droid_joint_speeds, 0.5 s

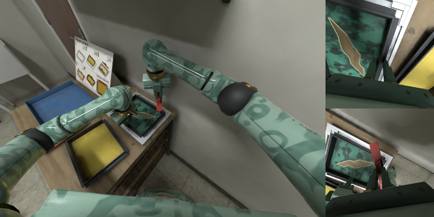R joints 85 -7 -71 61 111 -129 102, 530 56 149, 4 -5 -100, 12 -99 6, 11. L joints 49 39 -54 113 101 -137 -15, 439 213 35, 8 11 -99, -84 55 0, 19. Torso joints 312. Base. Camera 152 6 522, 63 5 -77, 8 -100 0

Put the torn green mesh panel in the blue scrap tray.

[0.00, 0.00, 0.00, 0.00, 0.00, 0.00, 0.00, 1.00, -0.01, 0.00, 0.00, -0.01, -0.01, 0.01, -0.01, 1.00, 0.000, 0.000, 0.000, 0.000]
